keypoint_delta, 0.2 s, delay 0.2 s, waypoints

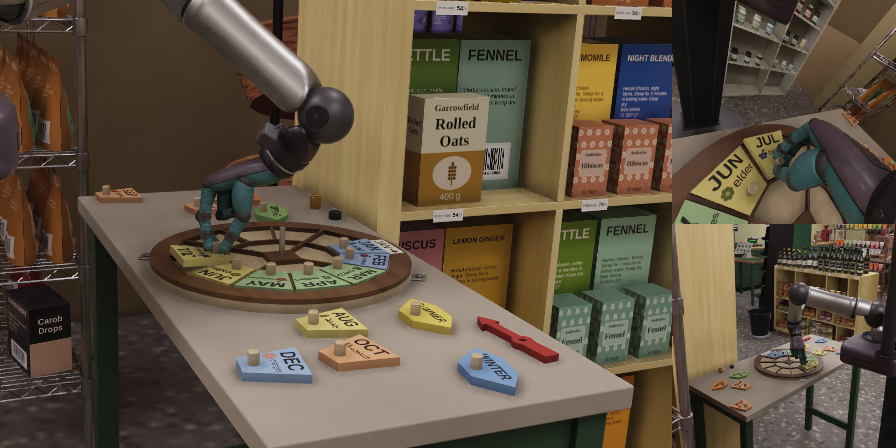R -147 390 1319, -17 98 -12, -90 -11 42, 4, tips 15 36 124, 25 55 126, 6 54 125, -10 43 56, -22 42 51. Base. Camera 437, 1 26 97, 100 -5 0

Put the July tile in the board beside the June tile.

R492506496512503510520505506t504512496i497489496m500498499r500500500l501499501 B500500500
